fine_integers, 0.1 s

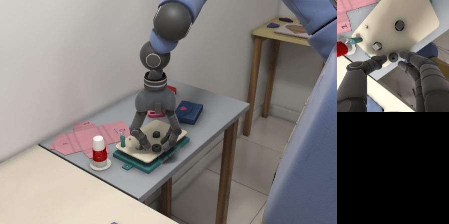R 500 137 71, 0 -1 -100, -71 -70 0, 29, tips 0 -26 177, 15 25 178, -15 25 178. Camera -22 822 653, 50 -71 -49, -82 -58 1
49992,13671,7053,28952,-12121,102,2865,0,-2624,17657,1517,2494,17783,-1517,2489,17836

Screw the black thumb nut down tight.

49882,13693,7060,30863,-5424,19,2861,0,-2582,17667,1517,2513,17761,-1517,2475,17841
